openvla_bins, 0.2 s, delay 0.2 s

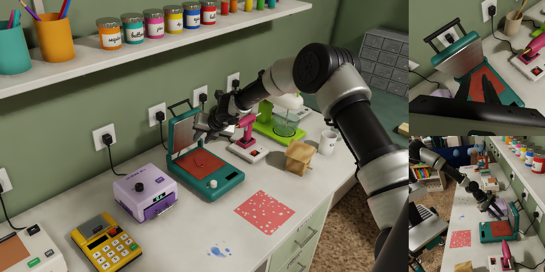R -11 9 1202, -30 31 90, 94 23 24, 31. Camera 843, 2 -83 -56

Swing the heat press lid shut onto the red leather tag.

124 105 118 120 127 155 62
